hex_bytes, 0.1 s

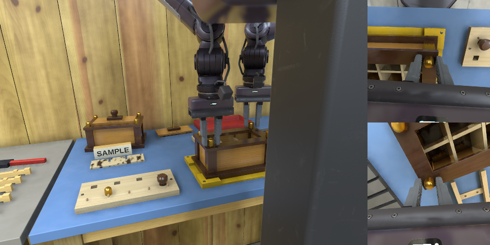R 215 230 726, 0 100 1, -100 0 7, 25. L 65 232 586, 0 100 0, -98 0 -19, 25. Base. Camera 351, -1 29 96, 100 4 0

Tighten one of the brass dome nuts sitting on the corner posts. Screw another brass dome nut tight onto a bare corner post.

7FD7F97FE7F980453BC637FD8077EB7FF80153AC63800800800
